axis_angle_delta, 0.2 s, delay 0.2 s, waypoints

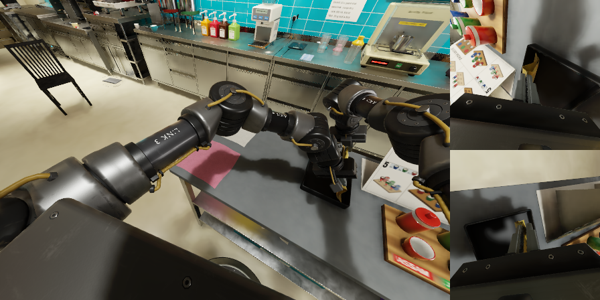R 715 -306 98, 18 -48 -86, -18 -87 45, 8. L 532 -268 96, 14 -64 -76, 16 77 -62, 2. Base. Head 20 49. Camera 124 26 592, 62 23 -75, 34 -94 0

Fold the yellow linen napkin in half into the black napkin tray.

right position: 0.4 1.8 -1.5; rotation: 0.99 -0.11 -0.01 4.1; gripper: 0.6
left position: 0.4 1.8 -1.5; rotation: 0.99 -0.09 -0.13 4.2; gripper: 0.0
base: 0.0 0.0 0.0
